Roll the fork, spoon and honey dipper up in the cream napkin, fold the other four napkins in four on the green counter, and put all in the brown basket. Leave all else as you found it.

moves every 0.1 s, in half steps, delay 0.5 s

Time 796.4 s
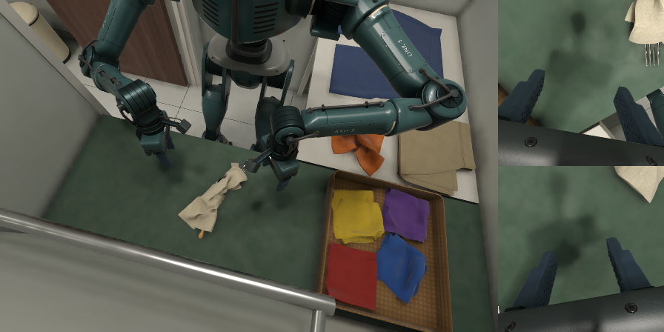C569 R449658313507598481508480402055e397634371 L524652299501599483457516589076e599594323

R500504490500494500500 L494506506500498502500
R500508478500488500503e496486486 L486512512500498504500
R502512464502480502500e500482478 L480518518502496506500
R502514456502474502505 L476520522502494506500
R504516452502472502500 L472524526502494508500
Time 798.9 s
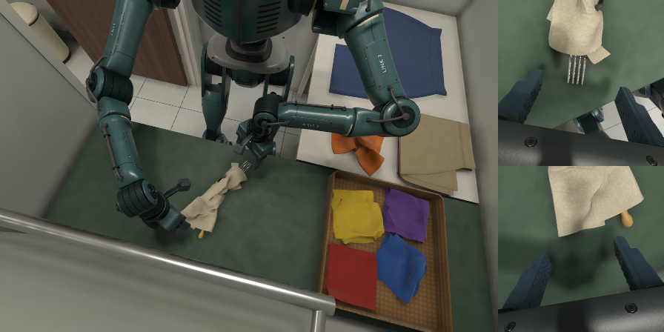C569 R452672273513599496579487440068e417620344 L503672320481597485439500579079e588613323

R502516506498506502489 L538494480498524494500
R502518508498506502500 L544494478498526492500
R500518510500506504494 L544494476498526492503
R500516508500506504500 L544492476498526492500
R502516508500508502495 L544492478498526492500
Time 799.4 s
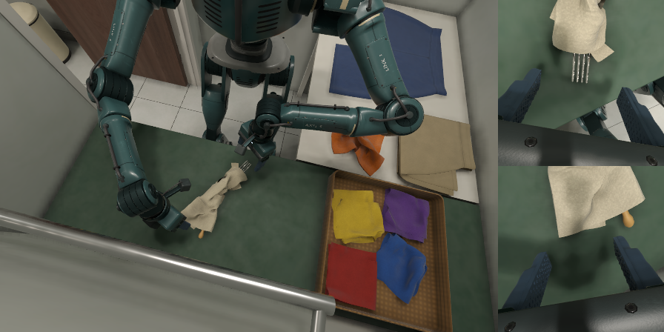C569 R452674273513599496578488439062e416621344 L506672319482597486443501582083e591610323

R502518508500508502500 L544494478498526492500
R502518508500506502495 L542494478498526494504
R502516508500506502500 L538494478498522494500
R500514506500506502500 L534494482498520494500
R500510504500504502500 L524496486498516496500
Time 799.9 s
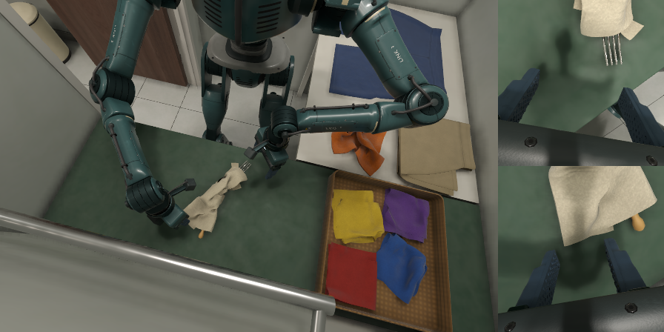C569 R453678275510599494575489434046e416624346 L517670313485598488465506594086e600603326

R500506504500502502500 L516498490498510496500
L510498494
hold
L500500500500500500500
hold
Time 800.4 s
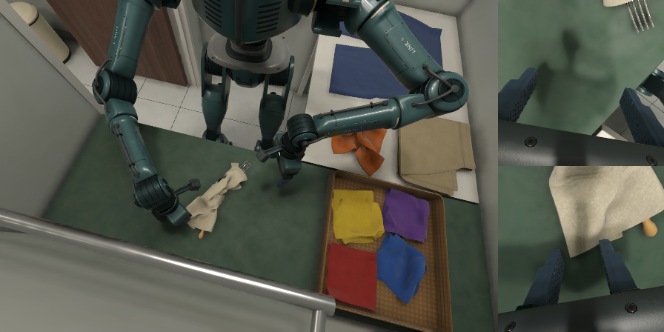C569 R453682277507600494571491430040e416626348 L528668307489599489487510599090e606599329

R500502500
R500504500
R500506500
R500506500
R502506500
R502506500
